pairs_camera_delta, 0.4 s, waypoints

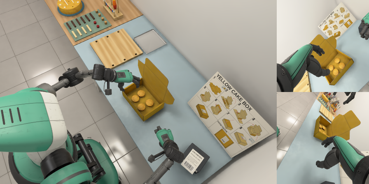R 121 258 1063, 6 38 92, -32 -87 38, 65, tips 15 9 124, 24 90 126, 6 89 125, -10 40 66, -21 39 60. L -45 -25 1055, 17 44 88, -95 32 3, 62, tips 15 -8 125, 24 -85 126, 7 -86 125, -10 -40 66, -21 -39 60. Base. Camera 1965, -1 -48 -88

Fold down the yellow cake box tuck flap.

R: position x=-39 y=-92 z=+61 rotation rx=-3.5 ry=-5.1 rz=-4.2 grip=-21 thumb thumb_x=+0 thumb_y=+9 thumb_z=+0 index index_x=+0 index_y=-15 index_z=+0 middle middle_x=+0 middle_y=-13 middle_z=+0 ring ring_x=+0 ring_y=+0 ring_z=+1 little little_x=+0 little_y=+0 little_z=+0 | L: position x=+63 y=-88 z=+2 rotation rx=-0.9 ry=-6.7 rz=-9.2 grip=+1 thumb thumb_x=+0 thumb_y=+0 thumb_z=+0 index index_x=+0 index_y=-1 index_z=+0 middle middle_x=+0 middle_y=-1 middle_z=+0 ring ring_x=+0 ring_y=+0 ring_z=-1 little little_x=+0 little_y=+0 little_z=+0 | base forward=+0 left=+0 turn_left=+0.0
